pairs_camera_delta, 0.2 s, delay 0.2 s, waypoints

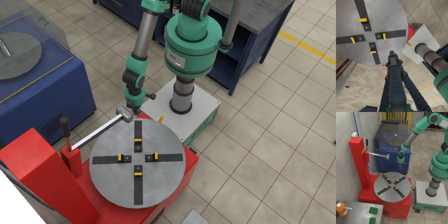R -168 6 1418, -5 54 84, -65 -66 38, 2. Camera 2170, 6 -55 -84

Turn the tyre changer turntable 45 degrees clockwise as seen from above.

position x=-24 y=+32 z=+38 rotation rx=-0.3 ry=-2.0 rz=-2.1 grip=-2
